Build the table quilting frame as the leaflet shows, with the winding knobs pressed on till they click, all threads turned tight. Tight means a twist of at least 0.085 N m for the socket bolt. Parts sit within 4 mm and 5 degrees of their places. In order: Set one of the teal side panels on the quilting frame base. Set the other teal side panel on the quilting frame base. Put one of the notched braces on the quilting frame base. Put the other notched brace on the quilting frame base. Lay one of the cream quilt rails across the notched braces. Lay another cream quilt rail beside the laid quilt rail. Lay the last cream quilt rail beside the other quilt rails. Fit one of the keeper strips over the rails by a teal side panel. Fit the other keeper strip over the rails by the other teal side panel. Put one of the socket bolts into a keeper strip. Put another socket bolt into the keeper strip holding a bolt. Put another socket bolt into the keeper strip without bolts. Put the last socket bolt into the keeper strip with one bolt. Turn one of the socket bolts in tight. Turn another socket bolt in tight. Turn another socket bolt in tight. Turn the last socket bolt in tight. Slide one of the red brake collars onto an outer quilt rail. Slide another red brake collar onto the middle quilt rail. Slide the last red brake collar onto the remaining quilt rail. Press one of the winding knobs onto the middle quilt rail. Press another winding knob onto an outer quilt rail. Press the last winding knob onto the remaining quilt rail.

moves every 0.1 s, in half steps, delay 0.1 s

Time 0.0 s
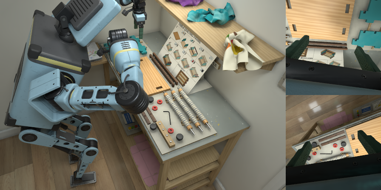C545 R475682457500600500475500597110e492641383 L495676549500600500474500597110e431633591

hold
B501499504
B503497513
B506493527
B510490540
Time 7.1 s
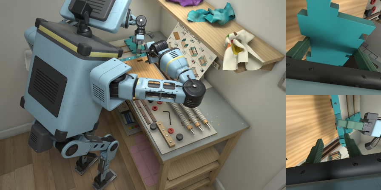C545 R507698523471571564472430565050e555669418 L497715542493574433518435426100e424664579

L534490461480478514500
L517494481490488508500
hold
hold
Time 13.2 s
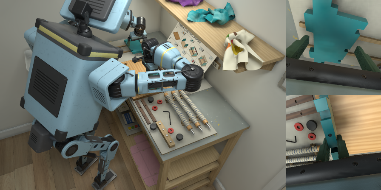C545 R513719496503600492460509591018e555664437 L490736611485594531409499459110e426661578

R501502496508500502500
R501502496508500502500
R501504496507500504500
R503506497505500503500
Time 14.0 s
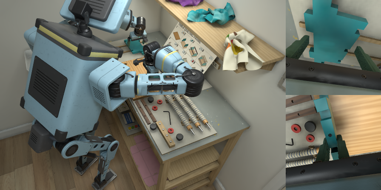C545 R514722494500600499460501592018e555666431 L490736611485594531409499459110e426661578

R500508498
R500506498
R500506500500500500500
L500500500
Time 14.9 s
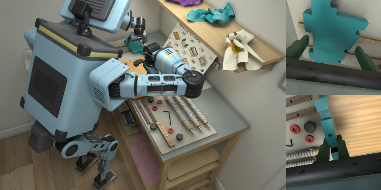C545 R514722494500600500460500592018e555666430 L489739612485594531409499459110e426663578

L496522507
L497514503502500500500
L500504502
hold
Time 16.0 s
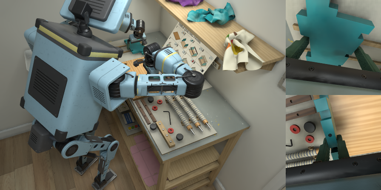C545 R514722494500600500460500592020e555666430 L489742613485594532409500459107e426665578

L500500500500500500460
L500500500500500500490
L500500500500500500490
R500484500 L500480498500500500490
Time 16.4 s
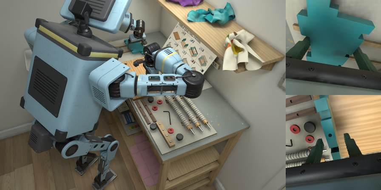C545 R514722494500600500460500592050e555666430 L489742613485594532409500459100e426665578

R500464502 L499456494498498500500
R495450513507500504500 L503438472489482495500
R488444532517500508500 L505438442474460490500
R480450561530500513500 L510442422466446488500
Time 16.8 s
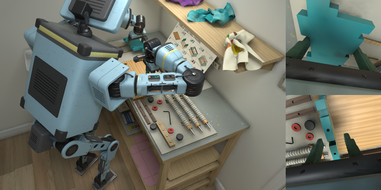C545 R512713498497600506460494592050e555663430 L489731606485597520416498446100e424659579

R472460586541500518500 L510448414461440491500
R468464599548500522500e500510508 L509458408460438495500
R467466603550500522500e503512507 L509468408459438501500
R468466601550500522500e502520511 L509476408457440508500
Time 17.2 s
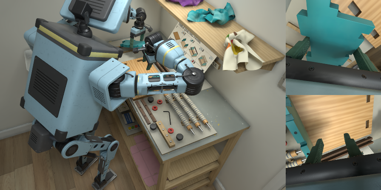C545 R506704518483591538464458583050e555664432 L491722587489598484449481416100e423658580

R471466596548500522500e501528513 L509480408458440515500
R478472577539500517500e498522516 L512478406457442519500
R483482554530500513500 L509482408457444525500
R489490530519500508500 L510478412456448529500
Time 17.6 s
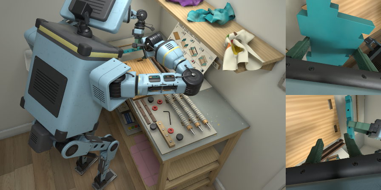C545 R501698535472573562471432567050e555669435 L494717567491586450492449414100e423662580

R496498509 L510480414458452529500
L508482430465462525500
R500500500 L506486450475472519500
L504492472485484511500
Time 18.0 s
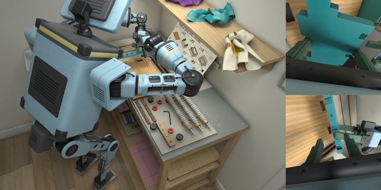C545 R500698536471571564472429565050e555670436 L496714552495569428526431433100e423667581

L502496490493494504500
L500498498
hold
R498500500
R486510505500502498500
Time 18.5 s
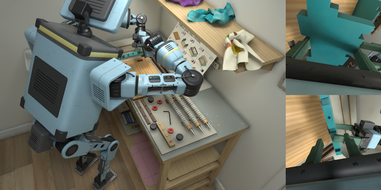C545 R500698536471571564472429565050e555670436 L496713550496566425530430435100e422667581

R471522512
R464534520
R469538528
R479536530
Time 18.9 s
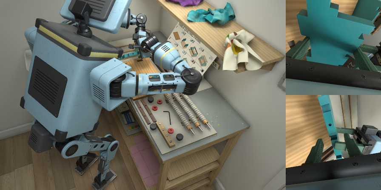C545 R494703540472571565472430565050e554674443 L496713550496567425529430435100e422667581

R486530525
R492518517
hold
R498500500
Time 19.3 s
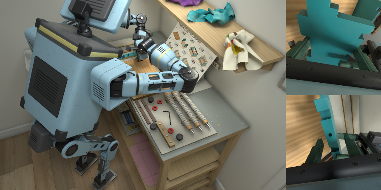C545 R492709545472571565472430565050e553676448 L496713550496567425529430435100e422667581

hold
R500500500502500500460
R500500500502500500460
R500500500500500500460
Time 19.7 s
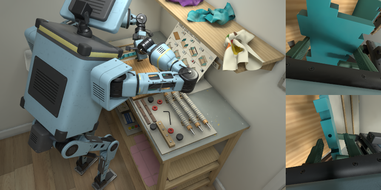C545 R492709545472571565472429565035e553677447 L496713550496567425529430435100e422667581

R500500500500500500473
hold
hold
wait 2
L500500500500500500510
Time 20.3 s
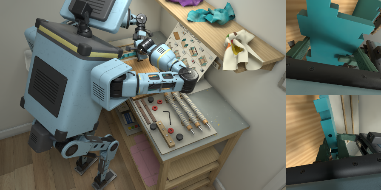C545 R492709545472571565472429565018e553677447 L496713550496567426530430435100e422667581

hold
hold
hold
L501494506
L500478525
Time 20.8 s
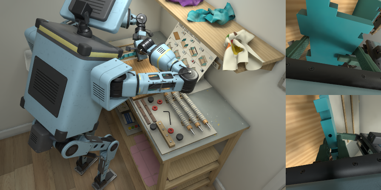C545 R492709545472571565472429565018e553677448 L496713551495567426530430435110e423667581

L498468543501506494500
L492472552507522481500e510478494
L486484552512538468500
L480494549516548459500
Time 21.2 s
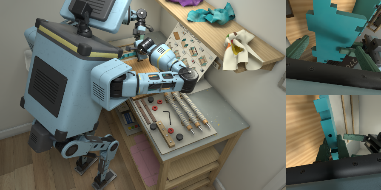C545 R492709545472571565472429565018e553677448 L495707560494569428515430431110e424663580

L476502548517554455500
L476502548517556453500
L478502548517558453500
L479502546517558453500
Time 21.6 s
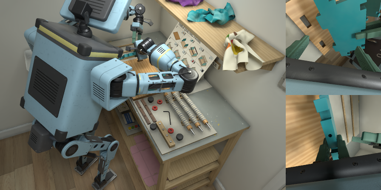C545 R492709545472571565472429565018e553677448 L490707571493580441462443427110e419661583

L479502546516560457500
L478502548517564463500
R499502506493500496500 L476502548518568467500
R492508519478500489500 L476500548519568470500e484482508
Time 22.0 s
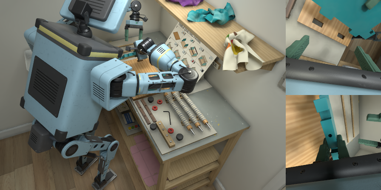C545 R492709545473571564472430566018e553676449 L485708581495589454418470451110e413660586

R484514533461500483500 L478502548519568470500
R477518544444500477500 L478502550518568469500
R474520549437500471500 L478502548517566473500
R474516547439500471500 L479498544517564479500
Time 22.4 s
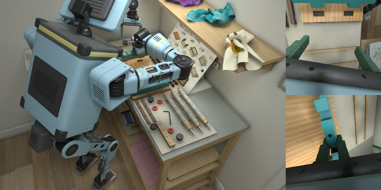C545 R488713552484592535464461585018e541665477 L480708592496595470400495497110e407658588

R476514540444500475500 L480500541518562486500
R482512533456500479500 L480500541517566488500
R486510525467500484500 L479500546519570490500
R492506515481500492500 L479498546521570490500
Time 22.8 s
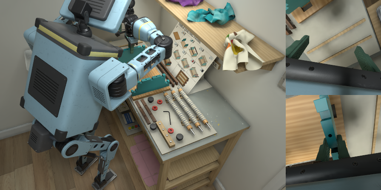C545 R483716560501600497460503592018e520661498 L476708601496599484411504545110e403658590

R497502503495500497500 L481498545519568490500
L485498536514556491500
L490500524512540495500
L495500513507522497500
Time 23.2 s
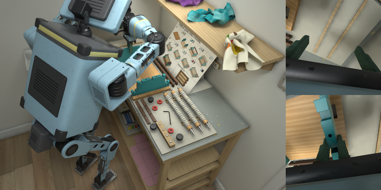C545 R482717561504600491460509591018e518661499 L472708610499600498441501581110e398657591

L497500505
hold
R500498500
hold
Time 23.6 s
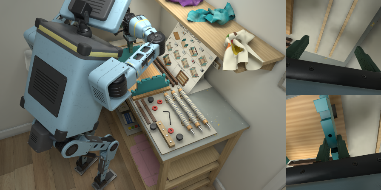C545 R482717562504600492460509591018e518661499 L471708611500600500446500584110e397657591

hold
hold
R500496500
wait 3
R500500502
R501502506
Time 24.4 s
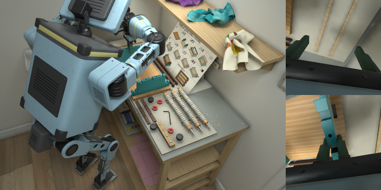C545 R482716562504600492460509591018e518661499 L471708611500600500446500584110e397657591

R500504508
R500506508
R500506508
R501506506
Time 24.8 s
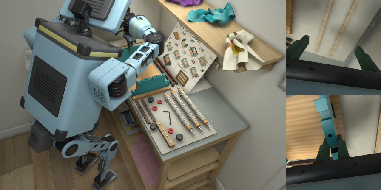C545 R482718564504600491460509591018e517662500 L471708611500600500446500584110e397657591

R499504504
R500502502
R500500502
R500500502502500500500
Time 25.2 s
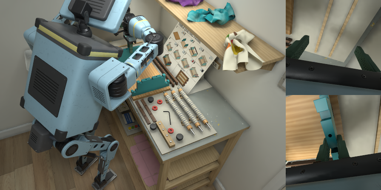C545 R482719564504600492460509591018e516663501 L471708611500600500446500584110e397657591

R500500500504500501500
R500502498506500501500
R501504496507500504500
R501504494507500504500
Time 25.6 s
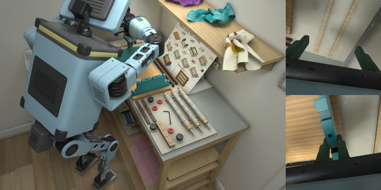C545 R482720564502600495460505592018e519663499 L471708611500600500446500584110e397657591

R501504494506500501500
R501506496504500501500
R500508498
R502508499
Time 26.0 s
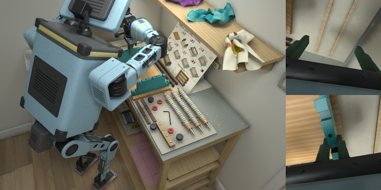C545 R483721563501600498460502592018e521664497 L471708611500600500446500584110e397657591

R500508498502500500500
R500508498
R500506498
R500506500500500500500
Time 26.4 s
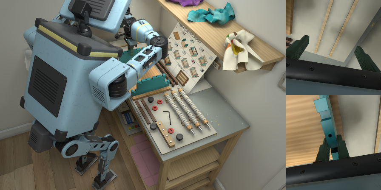C545 R483723563500600500460500592018e522665497 L471708611500600500446500584110e397657591

hold
hold
R500500500
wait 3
R500500500500500500512
hold
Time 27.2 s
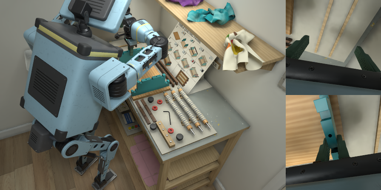C545 R483723563501600500460501592022e522665497 L471708611500600500446500584110e397657591

hold
hold
R500496500
R500476500
R504456499500502500500
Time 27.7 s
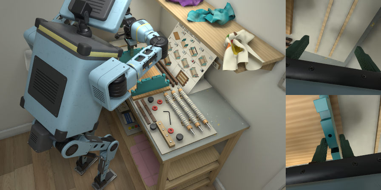C545 R483722563500600499460501592030e522664497 L471708611500600500446500584110e397657591

R519450496500514500500
R539456493500530500500
R566472489500552500500
R588488486500568500500
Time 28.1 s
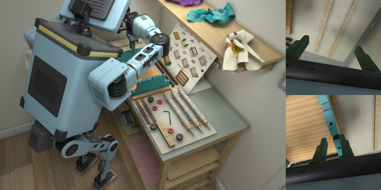C545 R489712562501600500476500597030e526659493 L471708611500600500446500584110e397657591

R598498484500574500500
R596508484500574500500
R590530482500572500500
R586552483500568500500
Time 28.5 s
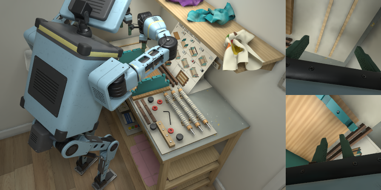C545 R510712558500600499531501595030e535661484 L471708611500600500446500584110e397657591

R586562485500566500500
R586564485500564500500
R584562485500564500500
R579560486500560500500
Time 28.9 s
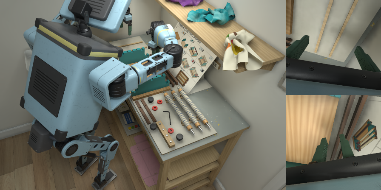C545 R529726555500600499573501568030e540668478 L471708611500600500446500584110e397657591

R562548490500548500500
R545532494500534498500
R523516497500518498500 L500500500
R507506497
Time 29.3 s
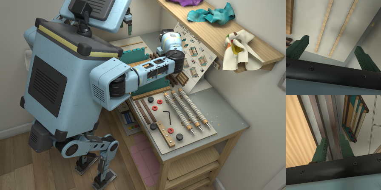C545 R541735553500600499591501540030e541672477 L471708611500600500446500584110e397657591

hold
hold
R500500500500500500487
hold
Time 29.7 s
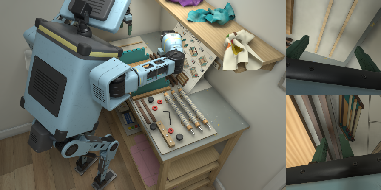C545 R541735552500600499592501540025e541672476 L471708611500600500446500584110e397657591

hold
hold
R498502500
R496512499
R496524499502500500500e500506498
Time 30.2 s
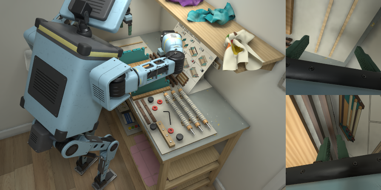C545 R541737552500600499592501539017e541673476 L471708611500600500446500584110e397657591

R498530500e500508500
R500526500
R498516500
hold
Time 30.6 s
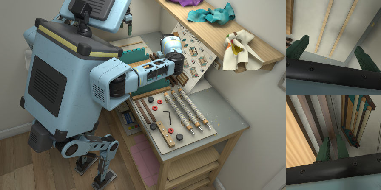C545 R541742552499600500592501540017e541674476 L472708611500600500446500584110e397657591

hold
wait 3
R502500500
hold
hold
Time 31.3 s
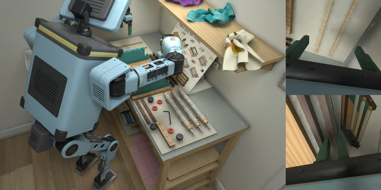C545 R541742552499600500592501539017e541674476 L471708611500600500446500584110e397657591

hold
R500502500500500500483
hold
hold
hold
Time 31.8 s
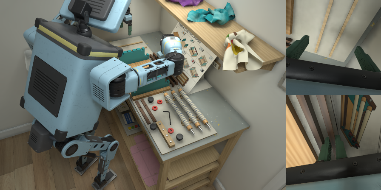C545 R541742552499600500592501540011e541674476 L471708611500600500446500584110e397657591

R500488500
R500466500
R493440496500500498500
R482422488501500496500
R474414480499500494500
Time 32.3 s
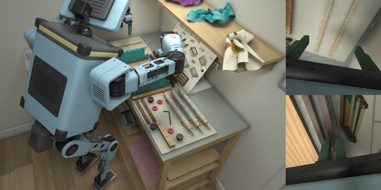C545 R539733551500600500592500540011e543668474 L472708611500600500446500584110e397657591

R469412476500500492500
R463420475500500492500
R459432472502500490500
R458458470502498490500
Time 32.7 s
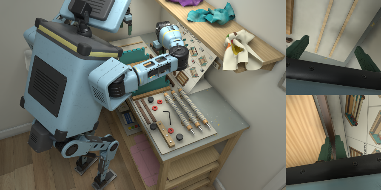C545 R532715546507600501592493540011e545659470 L471708611500600500446500584110e397657591

R460490470500498490500
R470524479499500494500
R486554490e502516500
R497564497500500500500
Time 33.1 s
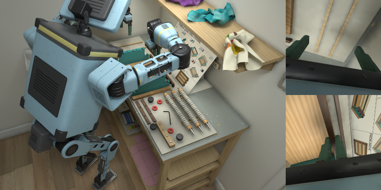C545 R525715541513599502591487540011e546659468 L471708611500600500446500584110e397657591

R498552500
R498532500
R500514500
hold
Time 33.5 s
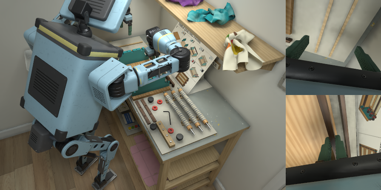C545 R525725541513599502591487540011e546662468 L472708611500600500446500584110e397657591

hold
R500500500500500500506
R500504500500500498500
R502508499
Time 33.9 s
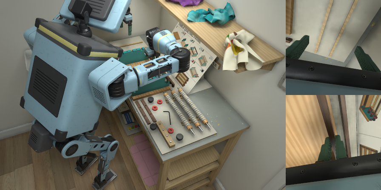C545 R525725541514599502591486540011e546663468 L471708611500600500446500584110e397657591

R503508497
R503504497
R501502494
R501502496
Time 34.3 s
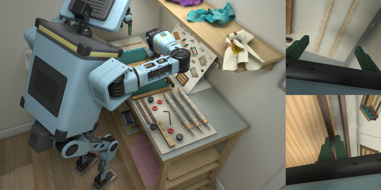C545 R525726540514599502591486540011e546663468 L471708611500600500446500584110e397657591

R500504498
R500504502
R499504504
R497506505502500500500
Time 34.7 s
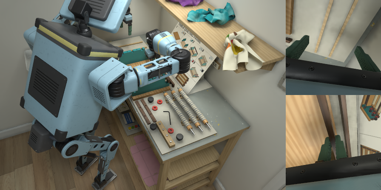C545 R525727540514599502591486540011e546664468 L471708611500600500446500584110e397657591

hold
R500504500502500500500
hold
R503502497
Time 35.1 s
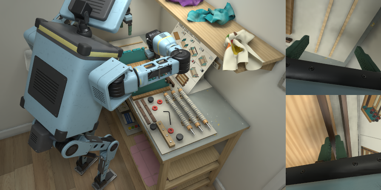C545 R525728540514599503591486540011e546664468 L471708611500600500446500584110e397657591

R503500495502500500500
R501502494
R500504498
R500506502
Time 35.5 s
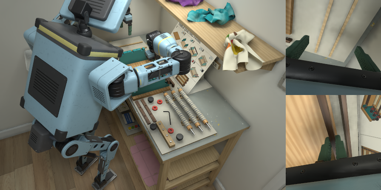C545 R525729540514599505591486540011e547665466 L471708611500600500446500584110e397657591

R500508502502500500500
R498510501
R496506499
R496502499
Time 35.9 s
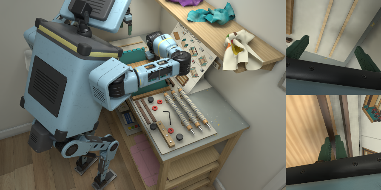C545 R525730540513599506591486540011e547666466 L472708611500600500446500584110e397657591

R496500499499500504500
R496500499496500507500
R498502500493500513500
R498504500492500515500
